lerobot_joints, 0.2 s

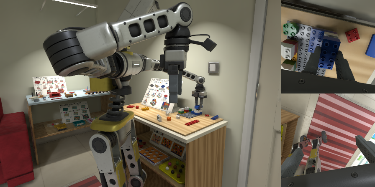R joints 106 75 -83 117 -76 108 -136, 350 -330 350, 0 0 -100, 0 -100 0, 110. L joints 82 67 -110 54 104 -67 39, 433 575 90, -1 0 -100, 81 -59 0, 30. Torso joints 481. Base. Camera 402 -811 442, -31 93 -18, 95 31 -2
{"right_j1.pos": 106.3, "right_j2.pos": 75.4, "right_j3.pos": -82.9, "right_j4.pos": 116.7, "right_j5.pos": -75.5, "right_j6.pos": 108.3, "right_j7.pos": -136.1, "right_grip.pos": 100, "left_j1.pos": 82.3, "left_j2.pos": 66.8, "left_j3.pos": -110.0, "left_j4.pos": 54.4, "left_j5.pos": 104.0, "left_j6.pos": -66.7, "left_j7.pos": 39.1, "left_grip.pos": 28, "t1.pos": 481.1, "forward.pos": 0.0, "left.pos": 0.0, "turn_left.pos": 0.0}

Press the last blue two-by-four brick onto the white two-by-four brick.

{"right_j1.pos": 106.3, "right_j2.pos": 75.3, "right_j3.pos": -82.9, "right_j4.pos": 116.6, "right_j5.pos": -75.5, "right_j6.pos": 108.3, "right_j7.pos": -136.1, "right_grip.pos": 100, "left_j1.pos": 81.7, "left_j2.pos": 66.6, "left_j3.pos": -110.0, "left_j4.pos": 54.3, "left_j5.pos": 104.0, "left_j6.pos": -66.0, "left_j7.pos": 39.2, "left_grip.pos": 0, "t1.pos": 481.2, "forward.pos": -0.1, "left.pos": 0.0, "turn_left.pos": 0.0}
